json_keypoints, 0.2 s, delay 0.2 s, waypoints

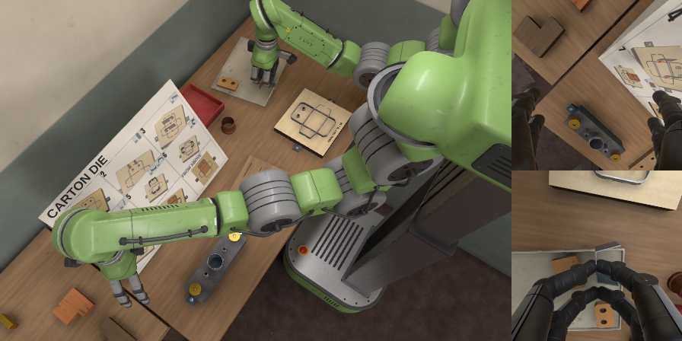R 494 -62 75, 0 1 -100, -20 98 0, 0, tips 18 -5 146, 18 5 146, -18 6 145, -18 -4 146. L 402 581 164, 0 0 -100, 71 -71 0, 126, tips 18 74 147, 18 -74 147, -18 -74 147, -18 74 147. Base. Camera 94 561 979, 25 -35 -90, -82 -57 0
{"right": {"points": [493.8, -62.3, 195.4, 496.3, -71.4, 75.4, 492.4, -51.8, 75.5], "thumb": [18.4, -5.5, 145.6], "index": [18.4, 5.1, 146.0], "middle": [-18.4, 5.8, 145.2], "ring": [-18.4, -3.7, 145.7]}, "left": {"points": [402.6, 581.2, 283.7, 453.8, 529.3, 163.6, 350.4, 632.6, 163.8], "thumb": [18.4, 74.0, 146.6], "index": [18.4, -74.1, 146.5], "middle": [-18.4, -74.1, 146.5], "ring": [-18.4, 74.1, 146.5]}, "base": [0.0, 0.0, 0.000]}

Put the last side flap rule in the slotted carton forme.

{"right": {"points": [401.6, -91.5, 198.4, 402.3, -101.0, 78.4, 400.6, -81.0, 78.4], "thumb": [18.4, 16.8, 132.1], "index": [18.4, -29.0, 122.4], "middle": [-18.4, -26.4, 123.9], "ring": [-18.4, 29.3, 122.5]}, "left": {"points": [402.2, 581.4, 283.9, 453.6, 528.8, 164.3, 350.4, 632.2, 163.6]}, "base": [0.0, 0.2, 0.000]}
